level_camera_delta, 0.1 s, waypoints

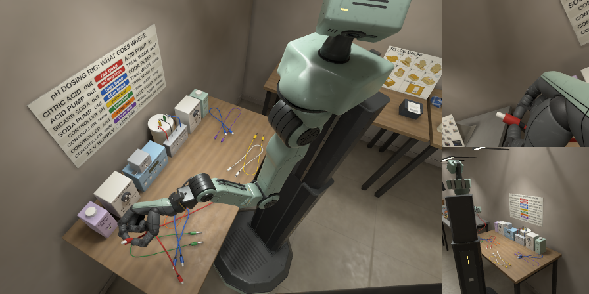R -241 711 204, -40 33 -86, -88 11 45, 3, tips 23 40 129, 25 69 131, 8 54 76, -14 51 68. Base. Camera 1976, 2 78 62, 100 -3 0

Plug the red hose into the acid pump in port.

R523540517509524491498t501509497i501492496m500500499r500501500 B500500500
